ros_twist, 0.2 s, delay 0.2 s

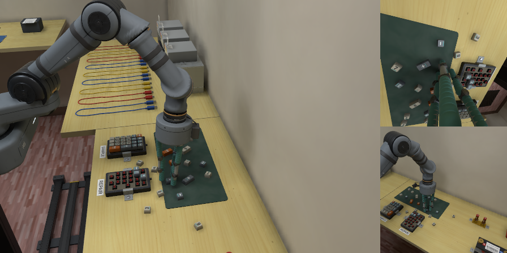R 551 -79 23, -12 -6 -99, -58 -80 12, 31. Base. Camera 486 -831 687, 14 83 -54, 98 -17 -1

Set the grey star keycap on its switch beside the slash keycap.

twist: {linear: {x: 0.000, y: 0.000, z: 0.050}, angular: {x: 0.00, y: 0.00, z: 0.00}}
gripper: {position: 0.031}
cmd_vel: {linear: {x: 0.000, y: 0.000}, angular: {z: 0.00}}
